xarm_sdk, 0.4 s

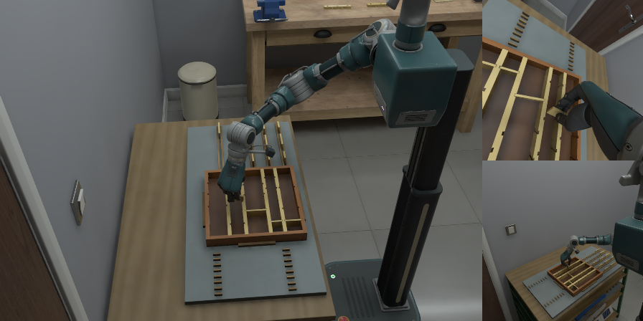R 540 31 925, -2 -24 -97, 39 89 -23, 1, tips 15 38 124, 24 53 126, 6 54 125, -10 43 56, -22 42 51. Base. Camera 574 1251 2147, -3 -75 -66, -100 6 -2
arm.set_servo_cartesian([539.7, 31.1, 924.8, -166.7, 4.5, 157.5])
arm.set_gripper_position(7)
arm.move_thumb(14.6, 37.6, 124.0)
arm.move_index(23.8, 52.7, 125.9)
arm.move_middle(6.5, 54.2, 125.3)
arm.move_ring(-10.1, 43.4, 55.6)
arm.move_little(-22.0, 41.7, 50.8)
base.move(0.0, 0.0, 0.0)

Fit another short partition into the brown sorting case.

arm.set_servo_cartesian([540.9, 113.8, 915.3, -163.6, 5.4, 173.4])
arm.set_gripper_position(0)
arm.move_thumb(17.1, 54.4, 117.7)
arm.move_index(21.8, 43.9, 122.6)
arm.move_middle(5.4, 46.8, 121.8)
arm.move_ring(-10.2, 43.7, 55.4)
arm.move_little(-21.6, 41.7, 50.7)
